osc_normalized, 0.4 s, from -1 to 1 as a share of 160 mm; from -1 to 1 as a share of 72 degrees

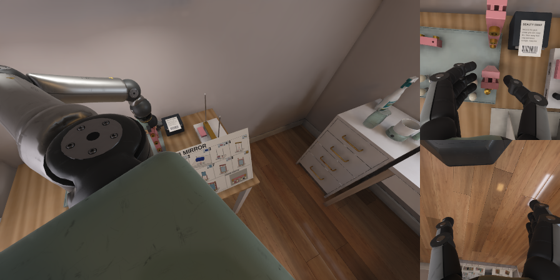R 92 -351 487, 0 -12 -99, 100 4 -1, 126, tips 0 -79 143, 23 77 145, 0 78 144, -23 78 145. L 233 675 959, 7 34 -94, 94 -33 -5, 49, tips 0 35 145, 23 -33 146, 0 -32 147, -23 -33 146. Base. Head 49 53. Camera 100 58 1602, 40 45 -80, 75 -66 0

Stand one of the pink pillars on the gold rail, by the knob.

[0.000, 0.000, 0.000, 0.000, 0.000, 0.000, -1.00, 0.000, 0.000, 0.000, 0.000, 0.000, 0.000, 0.000, 0.000, 0.000, 0.000, 0.000, 0.000, -0.002, 0.002, -0.003, 0.000, 0.000, 0.000, 0.29, 0.000, -0.019, 0.001, 0.000, 0.020, 0.001, 0.000, 0.028, 0.000, 0.000, 0.020, 0.000, 0.000, 0.000, 0.000, 0.000, 0.000]
